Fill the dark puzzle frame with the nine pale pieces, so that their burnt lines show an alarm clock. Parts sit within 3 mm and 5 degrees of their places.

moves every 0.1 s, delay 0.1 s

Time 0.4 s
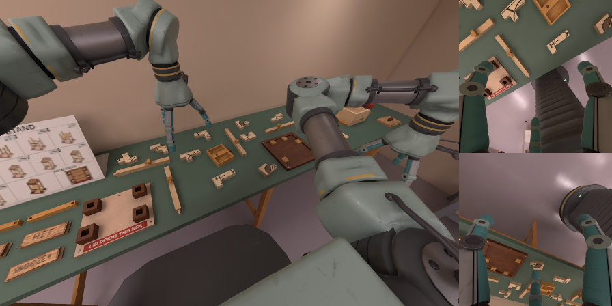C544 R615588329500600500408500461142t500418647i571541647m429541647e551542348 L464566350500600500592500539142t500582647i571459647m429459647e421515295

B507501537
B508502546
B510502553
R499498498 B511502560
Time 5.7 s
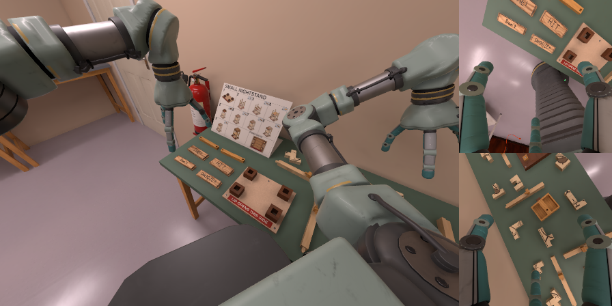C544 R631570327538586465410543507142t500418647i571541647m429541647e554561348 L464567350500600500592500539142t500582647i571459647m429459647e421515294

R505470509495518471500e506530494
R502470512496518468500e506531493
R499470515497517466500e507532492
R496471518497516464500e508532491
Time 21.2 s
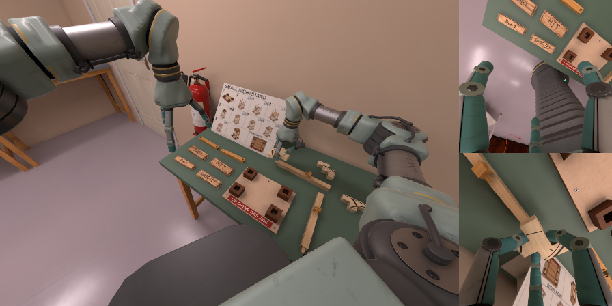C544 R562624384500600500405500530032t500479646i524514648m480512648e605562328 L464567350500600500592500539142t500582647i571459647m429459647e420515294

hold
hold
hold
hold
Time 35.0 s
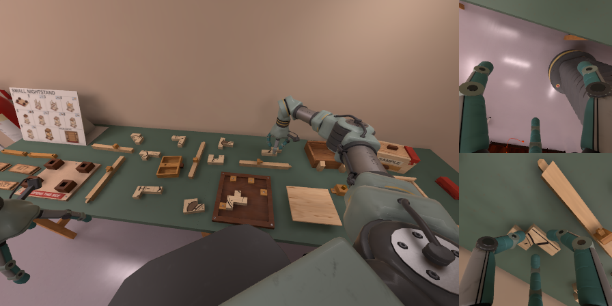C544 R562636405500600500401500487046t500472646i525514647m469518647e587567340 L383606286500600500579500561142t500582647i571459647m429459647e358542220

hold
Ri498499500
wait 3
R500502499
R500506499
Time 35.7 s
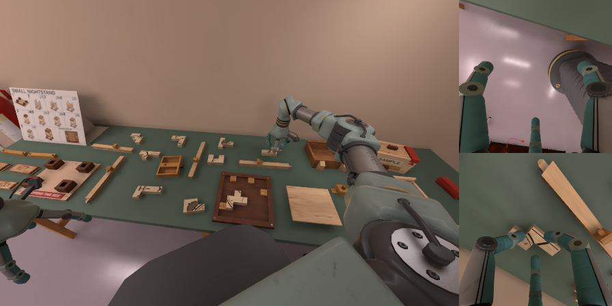C544 R562636405500600500401500487044t500472646i521512647m467518647e587567340 L383606286500600500579500561142t500582647i571459647m429459647e358542220

R500514499
R501518499
R501518499
R501514499
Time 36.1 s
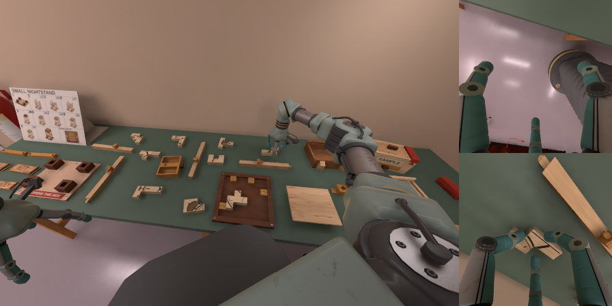C544 R562640405500600500401500487044t500472646i521512647m467519647e586569340 L383606286500600500579500561142t500582647i571459647m429459647e358542220

R500508498
hold
hold
hold
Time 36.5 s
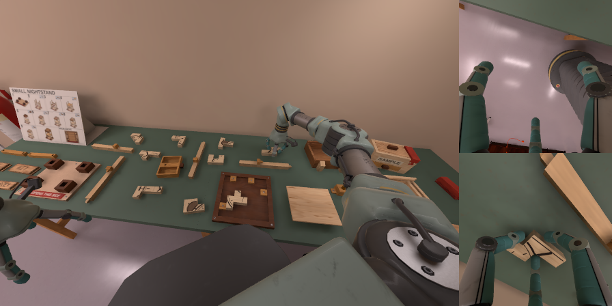C544 R562644405500600500401500487044t500472646i521512647m467518647e585571340 L383606286500600500579500561142t500582647i571459647m429459647e358542220

R500499499
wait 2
Rt500508501i495497501m507496500
hold
Rt500508500m507496500
Ri493496499m506497500
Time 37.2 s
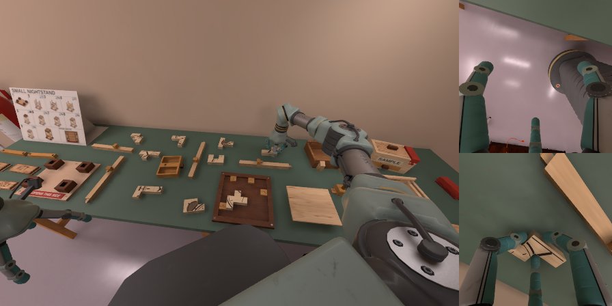C544 R562644405500600500401500487035t500477647i518511648m472516647e585571340 L383606286500600500579500561142t500582647i571459647m429459647e358542220

Rt500503499i493496498
Rt500505498i492496498m508496499
Rt500506498i492495497m510495498
Rt500508497i491495496m511495496
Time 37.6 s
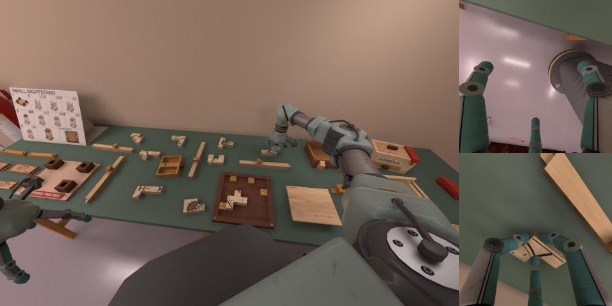C544 R562644405500600500401500487030t500479647i516509648m474515648e585571340 L383606286500600500579500561142t500582647i571459647m429459647e358542220

Rt500509496i489495495
Rt500510496
hold
hold
hold
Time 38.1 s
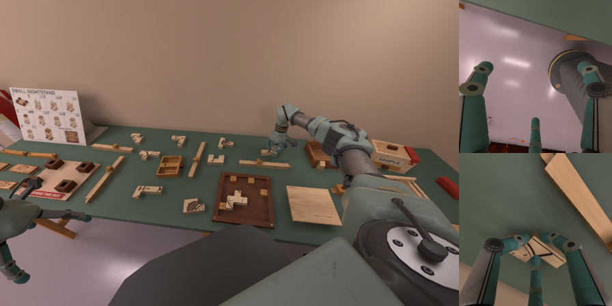C544 R562644405500600500401500487028t500481647i516509648m475515647e585571340 L383606286500600500579500561142t500582647i571459647m429459647e358542220

R500492498
R500483498
R498465498500499500500
R492452496501497500500
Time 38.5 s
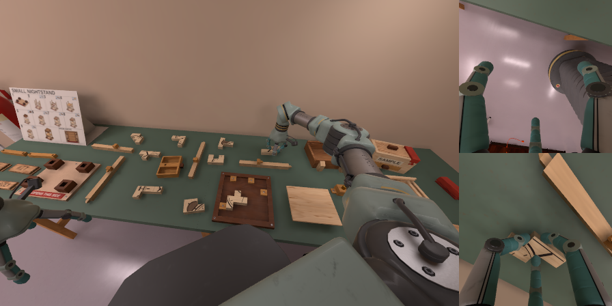C544 R562641405500600500401500487028t500481647i516509648m475515647e585570339 L383606286500600500579500561142t500582647i571459647m429459647e358542220

R475448489500489500500
R457454482500482500500
R439468475500476500500
R430482472500474500500
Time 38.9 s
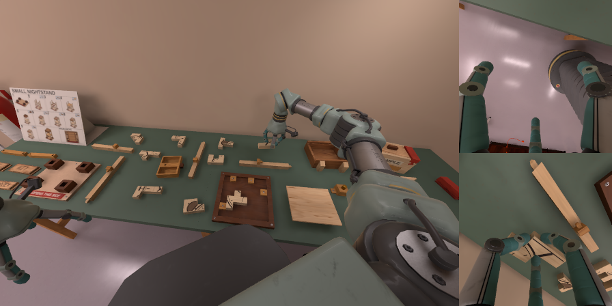C544 R553626402500600500403500475028t500481647i516509648m475515647e588563340 L383606286500600500579500561142t500582647i571459647m429459647e358542220

R426492470500473500500
R425496469500473500500
R424497469500473500500
R424498469500473500500
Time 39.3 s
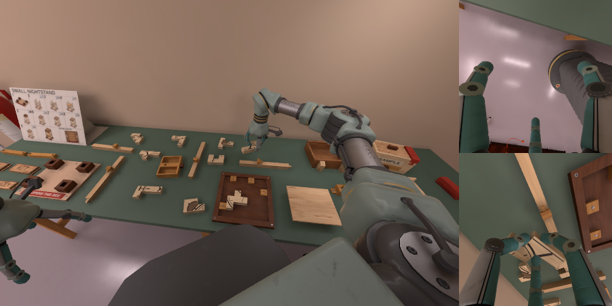C544 R530624393500600500415500447028t500481647i515509648m475515647e582561343 L383606286500600500579500561142t500582647i571459647m429459647e358542220

R424498469500473500500
R424499469500473500500
R424499469500472501500
R424498469500472501500
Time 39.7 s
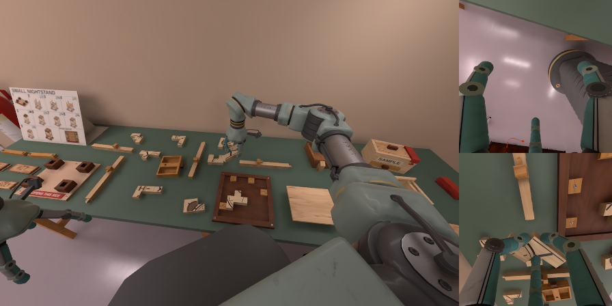C544 R506624384501600500435501424028t500481647i515509648m475515647e568561347 L383606286500600500579500561142t500582647i571459647m429459647e358542220

R425498469500473501500
R426498470500473501500
R430499471500475501500
R436499474500477500500
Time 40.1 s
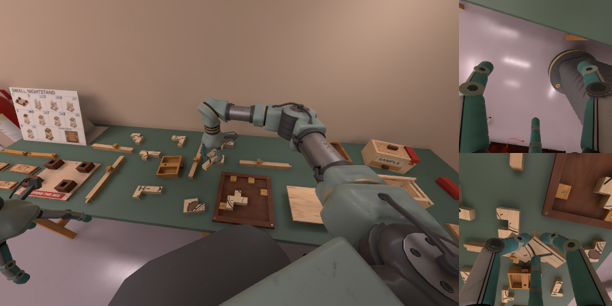C544 R481624374500600500461500408028t500481647i515509648m475515647e550561349 L383607286500600500579500561142t500582647i571459647m429459647e358542220

R451499479500482500500
R466498486501487500500
R482498492
hold
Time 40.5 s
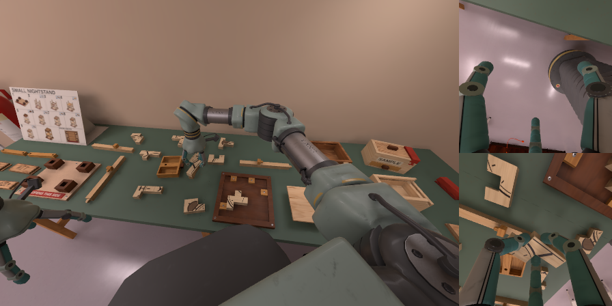C544 R466624368500600500479500402028t500481647i515509648m475515647e534560348 L384607286500600500579500561142t500582647i571459647m429459647e359542220

R499499498500499501500
hold
hold
hold
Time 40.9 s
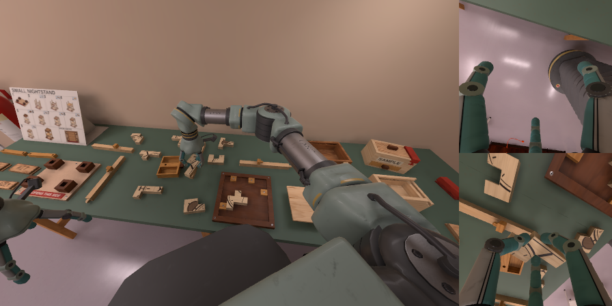C544 R464624367500600500481500402028t500481647i515509648m475515647e532560347 L384606286500600500579500561142t500582647i571459647m429459647e359542220

B500501498
B499505493
B499511485
R500498499 B499517476
B498523468
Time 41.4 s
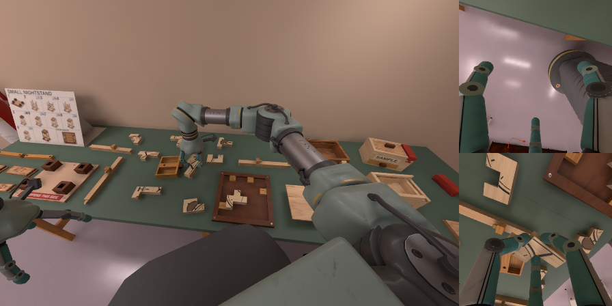C544 R464624367499600500481500402028t500481647i515509648m475515647e531560347 L383606286500600500579500561142t500582647i571459647m429459647e358542219

B498528460
B498533453
B498538446
B498543440
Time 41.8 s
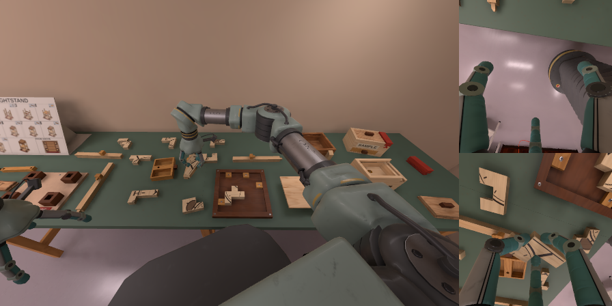C544 R464623367499600500481500402028t500481647i515509648m475515647e532560347 L383606286500600500579500561142t500582647i571459647m429459647e358542220

B498546434
B498550429
B498553425
B498556421
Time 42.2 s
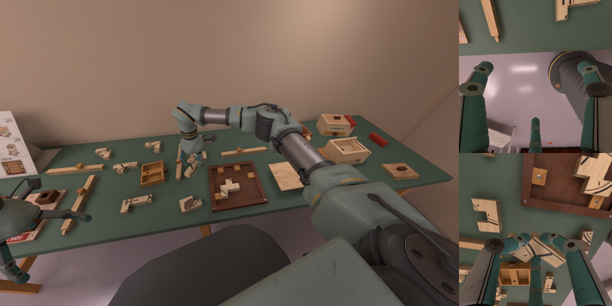C544 R464624367499600500481500402028t500481647i515509648m475515647e532560347 L383606286500600500579500561142t500582647i571459647m429459647e358542220

B498558418
B498559416
B499560415
B499561414
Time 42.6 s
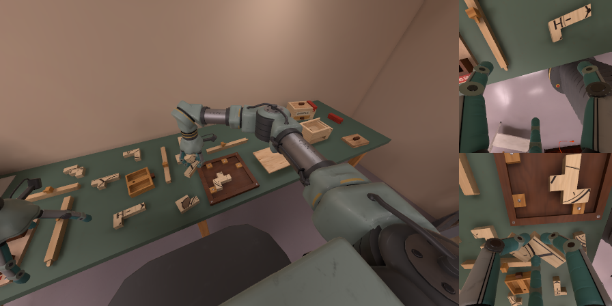C544 R464624368499600500481500402028t500481647i515509648m475515647e532560348 L383606286500600500579500561142t500582647i571459647m429459647e358542221

B499561415
B498559416
B498557418
L502498500500500500500 B498556421
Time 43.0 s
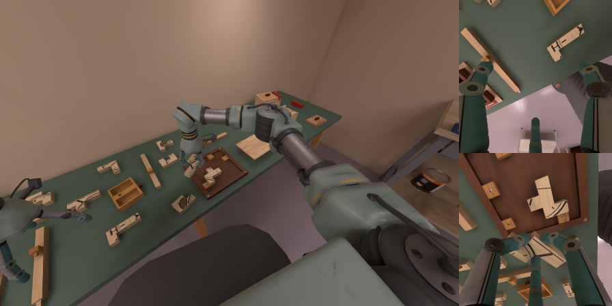C544 R464624368499600500481500402028t500481647i515509648m475515647e532560348 L383607286500600500579500561142t500582647i571459647m429459647e359542221

B498554425
B498550429
B498546433
B498543439
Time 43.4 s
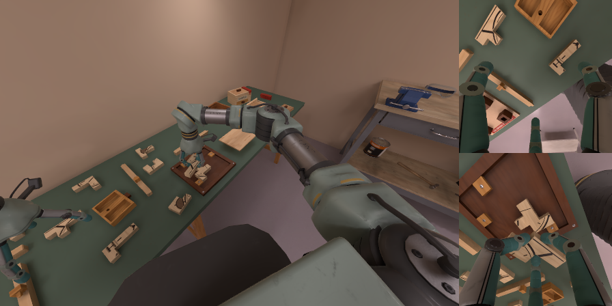C544 R464624368499600500481500402028t500481647i515509648m475515647e532560348 L384607287500600500579500561142t500582647i571459647m429459647e359542221

B498539446
L502498499 B498533453
B499528460
B499523467
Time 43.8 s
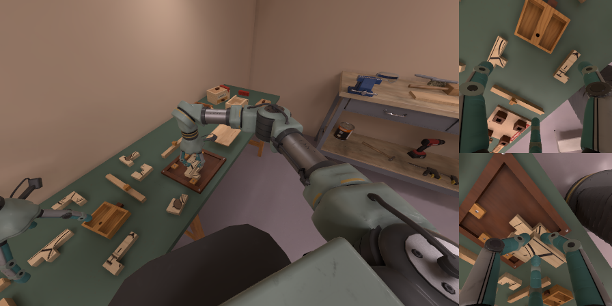C544 R464624368499600500481500402028t500481647i515509648m475515647e533560348 L384607286500600500579500561142t500582647i571459647m429459647e359542221

B499517475
B499511484
R502498499500500500500 B499506492
hold
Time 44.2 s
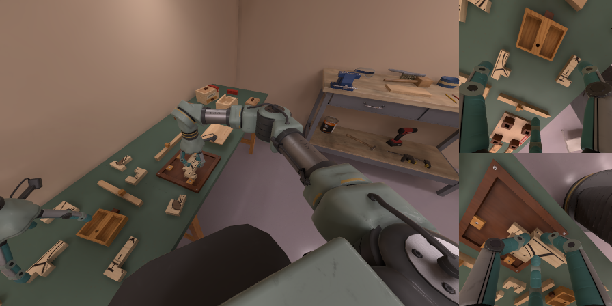C544 R464624368500600500481500402028t500481647i515509648m475515647e533560348 L384607286500600500579500561142t500582647i571459647m429459647e359542221

hold
hold
R501499499
hold
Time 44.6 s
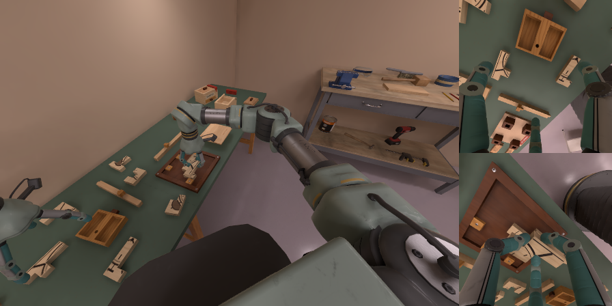C544 R464623367500600500481500402028t500481647i515509648m475515647e532560347 L384606286500600500579500561142t500582647i571459647m429459647e358542220

hold
hold
hold
R505499503
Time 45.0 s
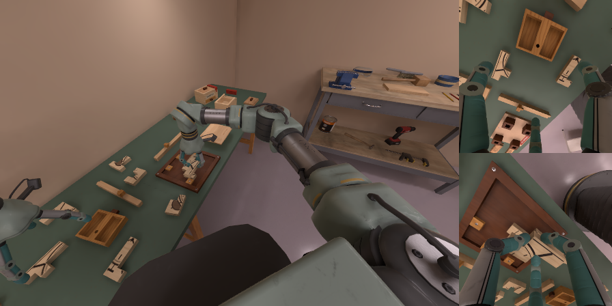C544 R464624367500600500481500402028t500481647i515509648m475515647e532560347 L383607286500600500579500561142t500582647i571459647m429459647e359542220

R509501507499500500500
R514509513498500499500
R517519515497500499500
R514527513
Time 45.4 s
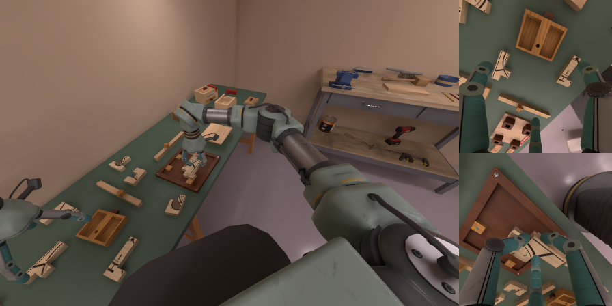C544 R466625370500600499481499402028t500481647i515509648m475515647e533560348 L383607286500600500579500561142t500582647i571459647m429459647e359542220

R510529508
R505524503
R503516500500500500500
R502508499
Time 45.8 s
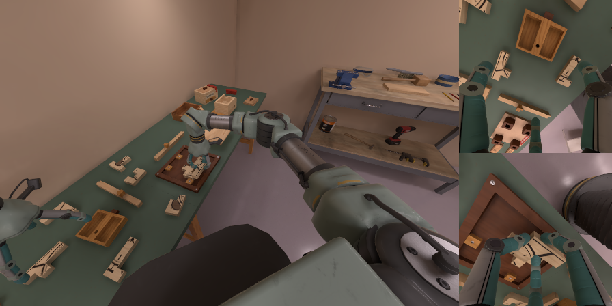C544 R469634373501600497481497402028t500481647i515509648m475515647e534565347 L383607286500600500579500561142t500582647i571459647m429459647e359542220

R501503499
hold
hold
hold
hold
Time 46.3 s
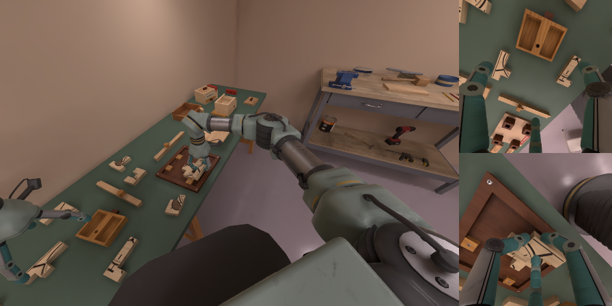C544 R469636373501600497481497402028t500481647i515509648m475515647e533567347 L383607286500600500579500561142t500582647i571459647m429459647e359542220

hold
R502499499
R502500500
R502502500
R501503500
R501504499
R501504499
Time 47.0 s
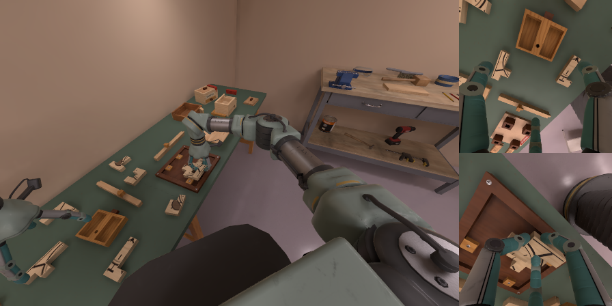C544 R469637373501600497481497402028t500481647i515509648m475515647e533567347 L383607286500600500579500561142t500582647i571459647m429459647e359542220

R501505499
R501505499
R502504499
R502504499
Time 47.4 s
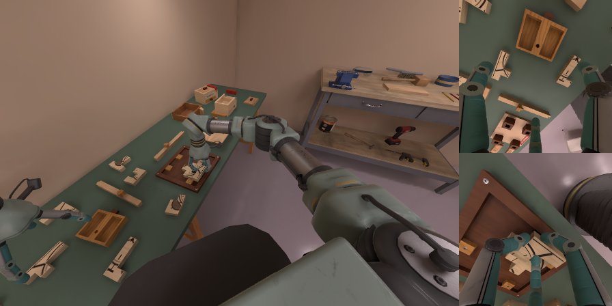C544 R469639373501600497481497402028t500481647i515509648m475515647e533568346 L383607286500600500579500561142t500582647i571459647m429459647e359542220

R502503500
R501502500
R501501500
R501500499
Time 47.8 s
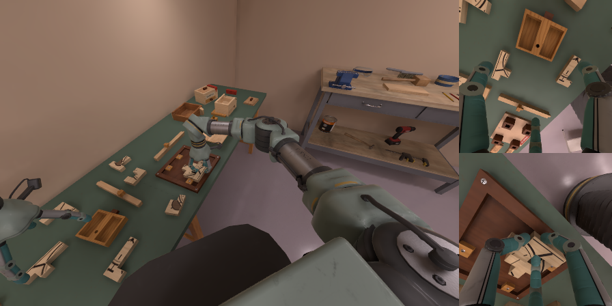C544 R469640373501600497481497402028t500481647i515509648m475515647e533569346 L383607286500600500579500561142t500582647i571459647m429459647e359542220

hold
hold
Rt500493500i502501500m496503500
Rt500493499i504502500m493504500
Rt500494498i505503500
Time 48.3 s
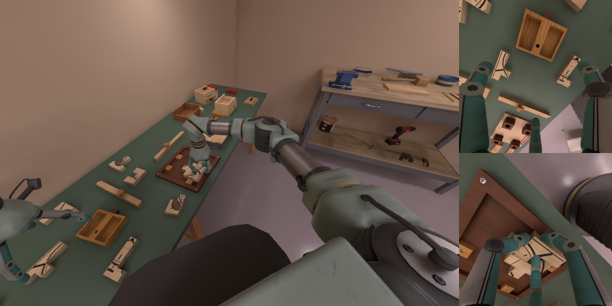C544 R469640373501600497481497402030t500480647i516510648m474516647e533569346 L383607286500600500579500561142t500582647i571459647m429459647e359542220

Rt500496500m495503500
R501499499t500499501i501501500m500500499
Rt500501501i499500499m502498499
Ri499499499
Ri500499499
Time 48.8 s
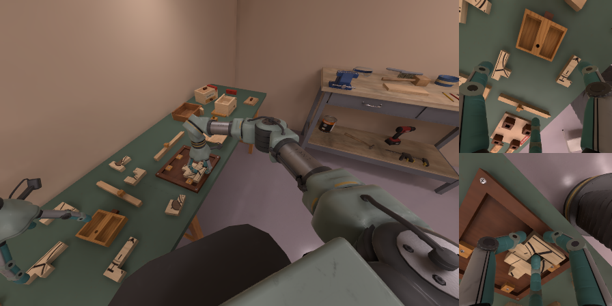C544 R469641373501600497481497402040t500474646i519512648m469518647e533569346 L383607286500600500579500561142t500582647i571459647m429459647e359542220

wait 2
R502498500497500501500
R502498500493500503500
R502498501488500506500
R503498502484500507500
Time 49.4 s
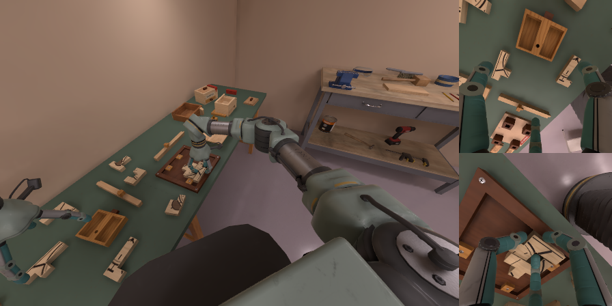C544 R469640373500600495481495402039t500475646i520511647m470517647e532570346 L383607286500600500579500561142t500582647i571459647m429459647e359542220

R503498502482500508500
R502498501482500508500
R501498499486500507500
R500498496
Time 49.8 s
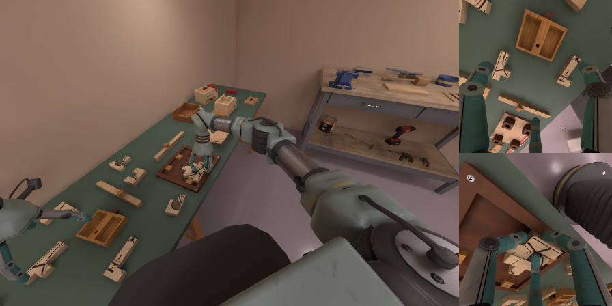C544 R469640373492597476482475405039t500475646i520511647m470517647e530571345 L383606286500600500579500561142t500582647i571459647m429459647e359542220

R499498494496500502500
R499498493
R499498493
R499498492
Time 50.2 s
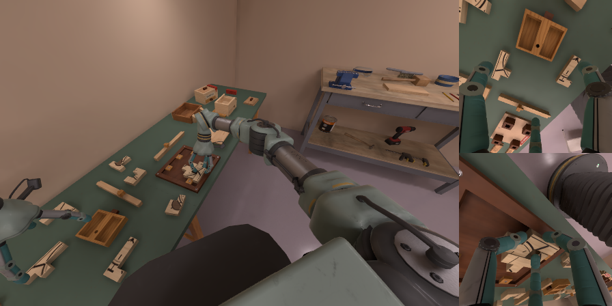C544 R469640372489594469483467407039t500475646i520511647m470517647e528572345 L383607286500600500579500561142t500582647i571459647m429459647e359542220

R499499493
R499499492
R499499492
R499498492
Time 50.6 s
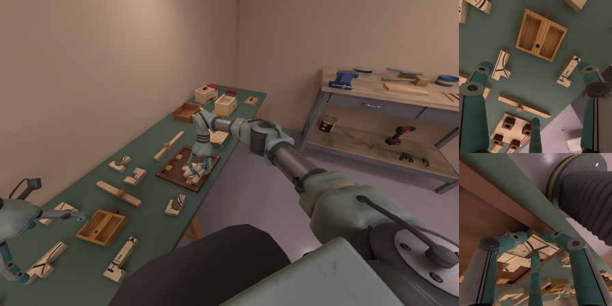C544 R468640370489594469483467407039t500475646i520511647m470517647e529572345 L383607286500600500579500561142t500582647i571459647m429459647e359542220

R499498492
R499498493
R499499494
R500499496
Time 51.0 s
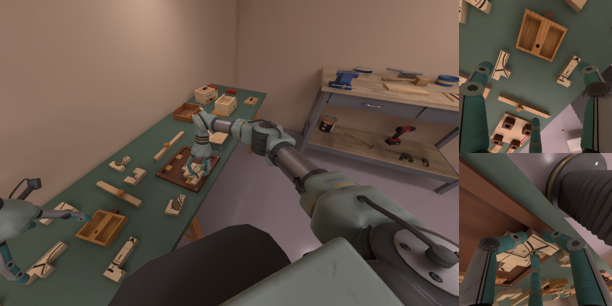C544 R467640368489594469483467407039t500475646i520511647m470517647e530572345 L383607286500600500579500561142t500582647i571459647m429459647e359542220

hold
R502499499
Rt500501501
hold
Rt500502501
hold
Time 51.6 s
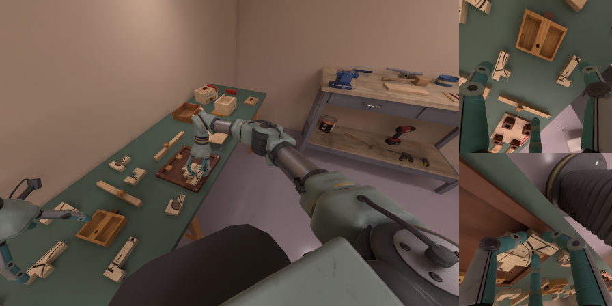C544 R467640367489594469483467407039t500475647i520511647m470517647e530573345 L383607286500600500579500561142t500582647i571459647m429459647e359542220

R501498499t500502499
Rt500501498
R501497499t500501497 L500499499t500496500i496502500m504502500
R501492499t500500497 L495499497500497500500t500488500i489506500m511506500
R502484499t500499498 L487501494500493500500t500488500i490506500m510506500
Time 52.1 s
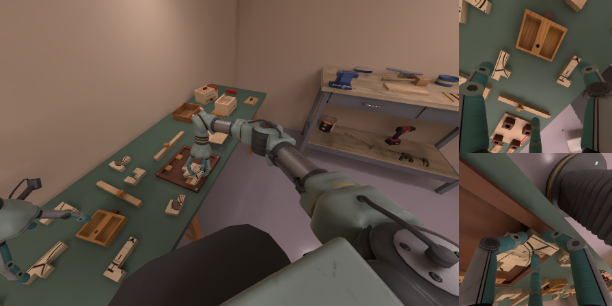C544 R467640367489594469483467407038t500476646i520511647m470517647e530572345 L383607286500600500579500561142t500580647i569460647m431460647e359542220

R508470498t500499500 L472503489500485500500t500490500i491506500m509506500
R517458496501500500500t500499502 L458506484500478500500t500493500i491506500m509506500
R535454493504498500500 L444507479500471500500t500495500i490506500m510505500
R552457489506496499500 L435509475500467500500t500495500i490505500m510505500
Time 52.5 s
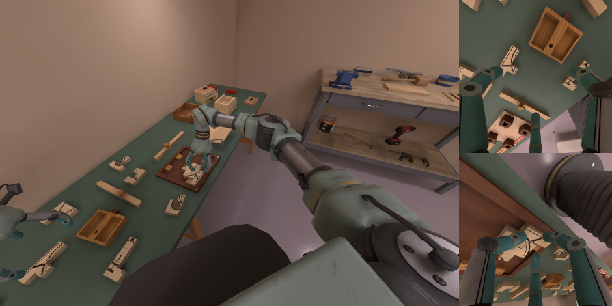C544 R469631367489595470483468407039t500475646i520511647m470517647e534568346 L374608283501600500568499573114t500566647i556468647m444468647e358544215

R567466487508495499500 L430509473500465501500t500494500i490505500m510505500
R574472486509494498500 L428510472500464501500t500493500i496502500m504502500
R577478485509494498500 L427510473500463501500t500492500i496502500m504502500
R577479485509494498500 L426510473500463501500t500492500i497502500m503502500
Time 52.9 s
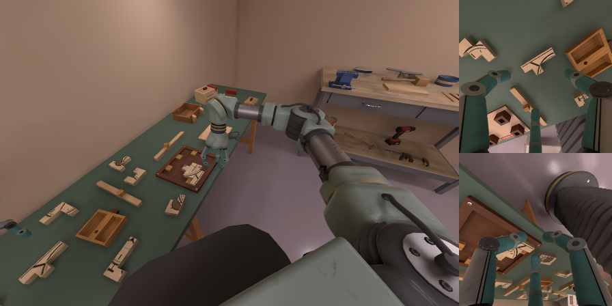C544 R489620364491597478488477403039t500475646i520511647m470517647e556561349 L351612275501600500535499594095t500559647i547473647m453473647e359547205

R577480484509494497500 L426511473500463501500t500500499i495503500m505503500
R577480484509494497500 L427513473499463501500t500490499i481511497m519511497
R577480484509493497500 L431521474499463501500t500498500i500500499m500501500
R576480485509494497500 L437530477500464501500t500499500i502499500m498499500e496508523
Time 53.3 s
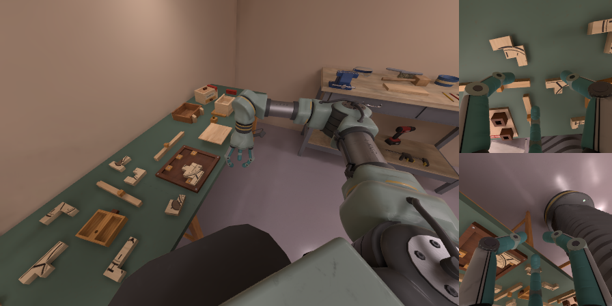C544 R514614360495599488494488401039t500475646i520511647m470517647e581555344 L327616266501600500494500600074t500551646i536479646m464479646e359549203

R572482486508494497500 L453541482500468501500t500501500i509495501m491495501e497512526
R565484487507495497500 L468548488500474501500e499515525
R550487490505496498500 L484543493500483501500
R535490493504497498500 L493532497
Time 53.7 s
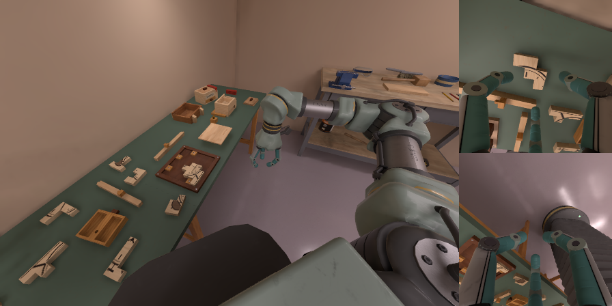C544 R536608356499600497500497400039t500475646i520511647m470517647e601551333 L311629261501600500460501592084t500551646i543475647m457475647e358553210

R520494496 L498518499
hold
L501502500
hold
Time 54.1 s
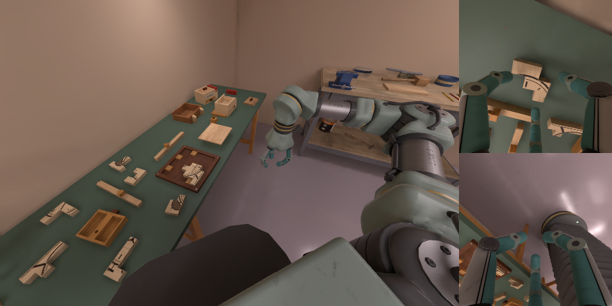C544 R543607355500600500502500400039t500475646i520511647m470517647e608549328 L310636261500600500456500590085t500551646i543475647m456475647e358556213

hold
hold
Lt500480501i513493500m487492500
Lt500482501
Lt500482501
